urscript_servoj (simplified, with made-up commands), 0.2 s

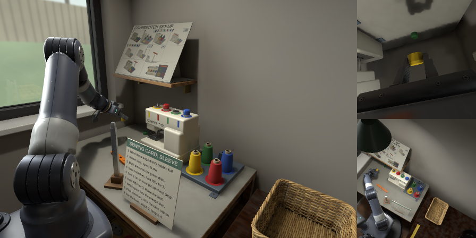R joints -51 46 75 -66 42 95, 560 399 148, 78 0 -63, -1 100 -2, 29. Torso joints 421. Base. Camera -62 -491 520, 73 59 -33, 64 -77 4
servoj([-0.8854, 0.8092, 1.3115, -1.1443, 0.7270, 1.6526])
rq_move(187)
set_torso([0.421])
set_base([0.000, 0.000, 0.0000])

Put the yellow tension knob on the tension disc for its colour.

servoj([-0.8265, 0.6983, 1.3739, -1.0941, 0.7080, 1.5419])
rq_move(203)
set_base([0.000, 0.000, -0.0002])
